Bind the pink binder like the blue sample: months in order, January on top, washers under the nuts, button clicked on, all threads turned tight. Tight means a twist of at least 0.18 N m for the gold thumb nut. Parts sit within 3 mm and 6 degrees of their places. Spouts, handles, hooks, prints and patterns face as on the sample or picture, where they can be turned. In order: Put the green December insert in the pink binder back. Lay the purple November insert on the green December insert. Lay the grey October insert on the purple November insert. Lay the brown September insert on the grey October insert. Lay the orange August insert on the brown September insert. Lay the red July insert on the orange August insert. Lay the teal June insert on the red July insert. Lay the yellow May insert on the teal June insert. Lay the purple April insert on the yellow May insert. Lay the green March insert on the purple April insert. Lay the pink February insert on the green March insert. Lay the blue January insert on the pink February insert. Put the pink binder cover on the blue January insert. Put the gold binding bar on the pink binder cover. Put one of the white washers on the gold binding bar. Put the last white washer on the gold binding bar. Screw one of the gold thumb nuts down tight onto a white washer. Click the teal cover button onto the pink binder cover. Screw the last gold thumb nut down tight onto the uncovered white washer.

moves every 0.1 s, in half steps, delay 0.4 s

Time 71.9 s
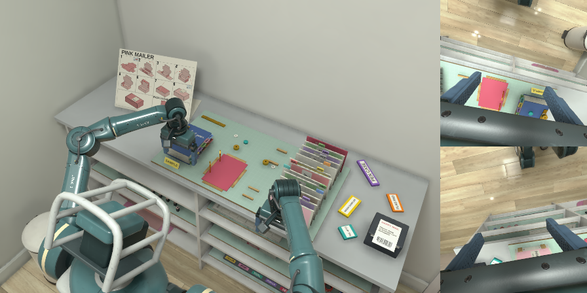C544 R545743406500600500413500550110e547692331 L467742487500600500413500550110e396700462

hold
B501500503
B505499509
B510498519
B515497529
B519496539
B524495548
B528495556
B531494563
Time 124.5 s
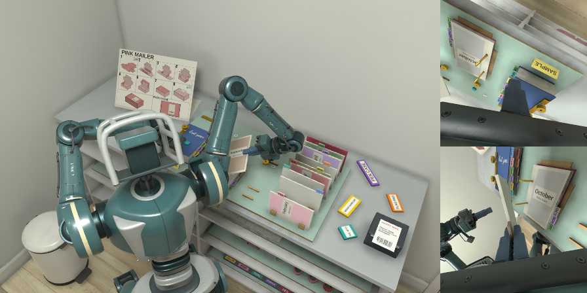C544 R525764515419551530554584502003e515687515 L462775527532591527410520539000e379709479

R474536526495524525500
R482528519496518519500
R489518512498512511500
R494508506
hold
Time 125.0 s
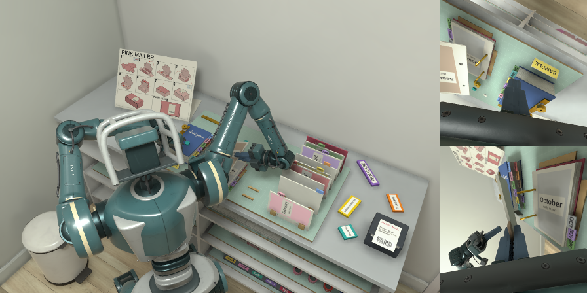C544 R518774522418535546533594488003e523693518 L462775527532591527410520539000e379709479

hold
hold
R502506499
R502512499
R500514500499500498500
R498512501498500497500
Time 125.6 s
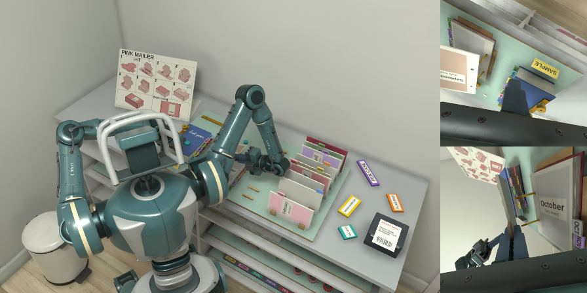C544 R516777525420530552525596485003e528697518 L462775527532591527410520539000e379709479

R498512501497500495500
R498512501497500495500
hold
hold
R500500500
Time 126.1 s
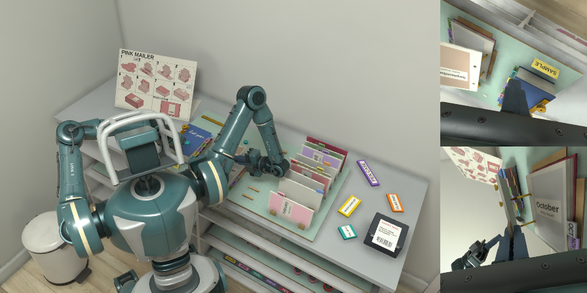C544 R516781525420532551527595483003e529698519 L462775527532591527410520539000e379709479

hold
R500502500
R498510501498500497500
R498520501494500492519
R499534498489500483500
R501544494483498478500e479500512
R506548494482498476500
R509544492486500478500
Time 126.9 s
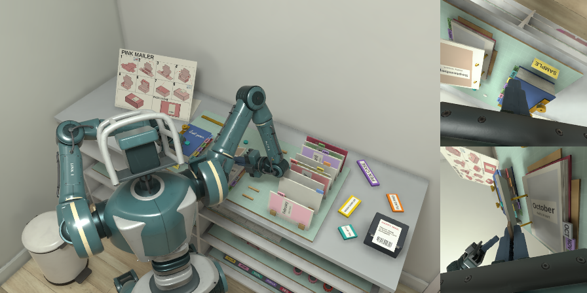C544 R516783525421535551530594482003e528699520 L462775527532591527410520539000e379709479

R512534490488500482500
R517522489491500487500
R522510486492500488500
R529502483492500488494
R528496484493498490500
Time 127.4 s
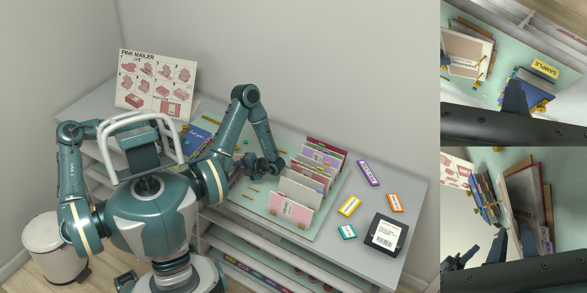C544 R517794523430555545547583471022e523700523 L462775527532591527410520539000e379709479

R524490489496494491500
R521478496500486488500
R523464502503478486500
R528454506505472482500
R532450505504470481500
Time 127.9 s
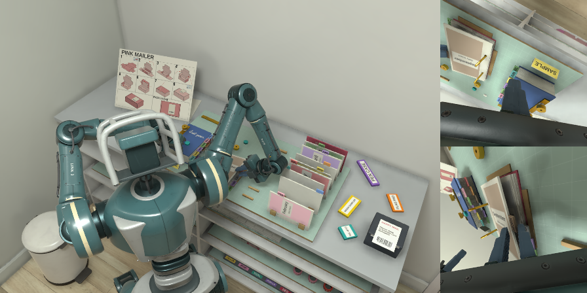C544 R523795520436565540556576466016e521700525 L462775527532591527410520539000e379709479

R537452505504468481500
R541454504506468480500
R544456502506468480500
R546458501504466481500e488484489
R550462500504466481500
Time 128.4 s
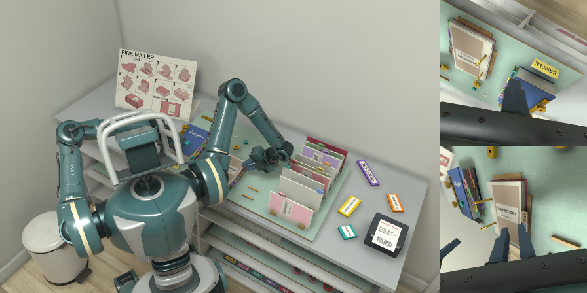C544 R531785520439574527573567482016e510694524 L462775527532591527410520539000e379709479

R555466500506468480500
R554468498506468480500
R555470497504468481500
R560474496504468481500e511494491
R562476495506468480500e514492488
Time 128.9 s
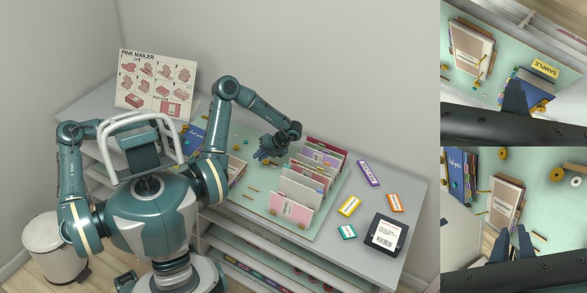C544 R543773521447584514585552510016e507691522 L462775527532591527410520539000e379709479

R562478495505468478500e513494491
R562480495505468478500e514496493
R564486496506466480500e521498491
R569488495504466481500e525498491
R572492496503468479500e525500491
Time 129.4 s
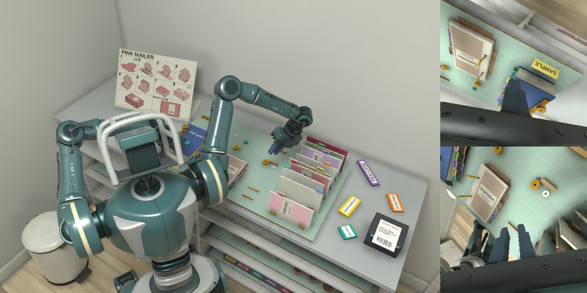C544 R559766520461592504586535537016e509689520 L462775527532591527410520539000e379709479

R570494497505468478500
R569500495506468480500
R567506496506468480500
R564512499504470481500e520518508
R557512499504472481500e518518510
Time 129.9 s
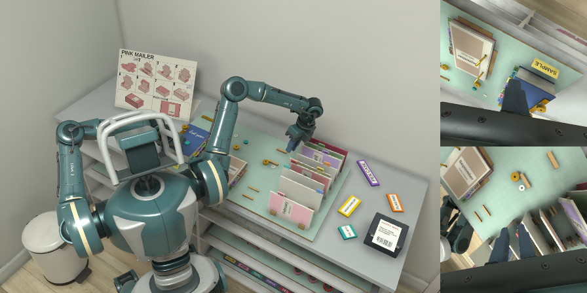C544 R577762519479598499576517563016e516689517 L462775527532591527410520539000e379709479

R544510497502478484500
R528506498502486489500
R513504501
R503502501502498499500
hold
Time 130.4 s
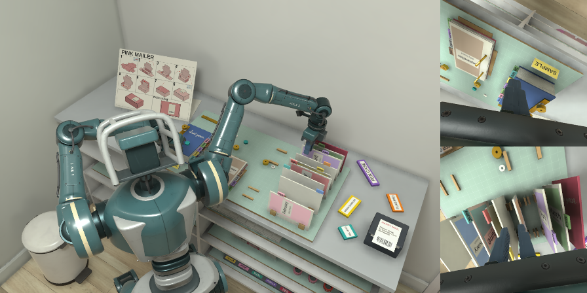C544 R593764519497600499557502582016e522692518 L462775527532591527410520539000e379709479

hold
R507514496
R513530491
R520548487
R520556487e532518498
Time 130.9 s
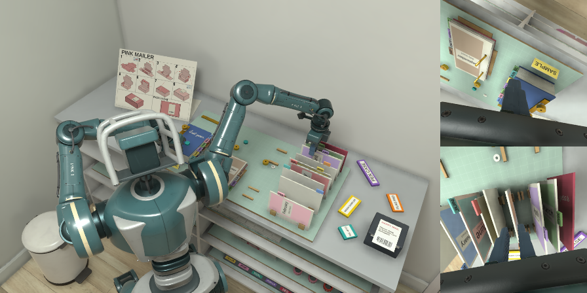C544 R596765519500600500553500585016e522692518 L462775527532591527410520539000e379709479

R515552490e528514496
R508540494
R505522497
hold
hold
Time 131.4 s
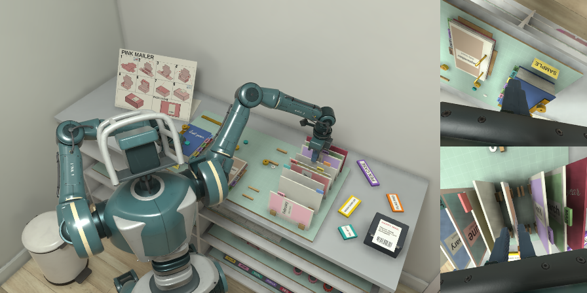C544 R600775516500600500553500585016e529696518 L462775527532591527410520539000e379709479

R500498500500500500484
hold
hold
hold
hold
hold
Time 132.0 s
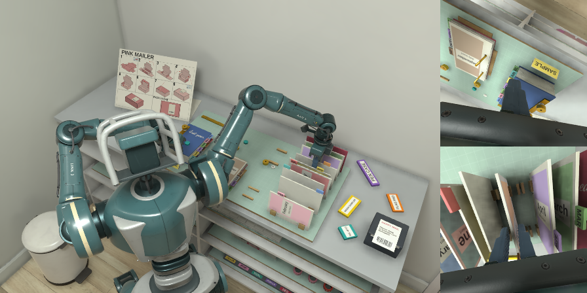C544 R601779516500600500553500585016e530697518 L462775527532591527410520539000e379709479

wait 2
R498486501
R497466502
R495436503
R493412504e475474490
R492396506
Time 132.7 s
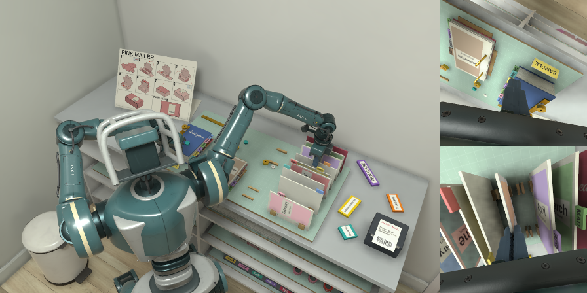C544 R601779516500600500553500585003e530697518 L462775527532591527410520539000e379709479

R492392506e476486499
R493398507
R493408507500498500500
R487430506503496501500
R478454507508492502500
